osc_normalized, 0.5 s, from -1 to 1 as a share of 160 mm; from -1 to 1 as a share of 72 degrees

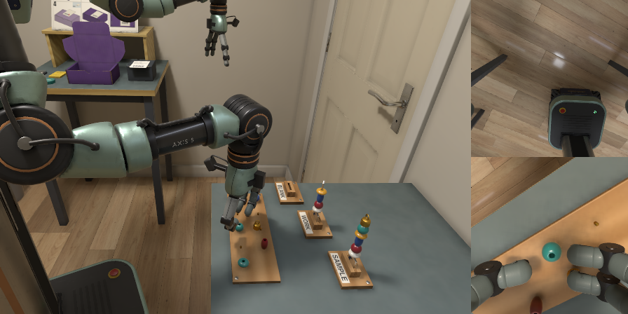R 409 -409 42, 0 0 -100, 80 60 0, 26, tips 0 -22 130, 12 21 131, -12 21 131. L 657 237 208, 0 0 -100, 0 -100 0, 126, tips 0 75 145, 12 -74 147, -12 -74 147. Base. Camera 154 -836 502, 42 74 -52, 88 -46 4

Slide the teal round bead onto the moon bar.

[0.008, -0.002, -0.183, 0.000, 0.000, 0.000, 0.59, 0.000, 0.000, 0.000, 0.000, 0.000, 0.000, 0.000, 0.000, 0.000, 0.000, 0.000, 0.000, 0.000, 0.000, 0.000, -1.00, 0.000, 0.000, 0.000, 0.000, 0.000, 0.000, 0.000, 0.000, 0.000, 0.000, 0.000, 0.000]
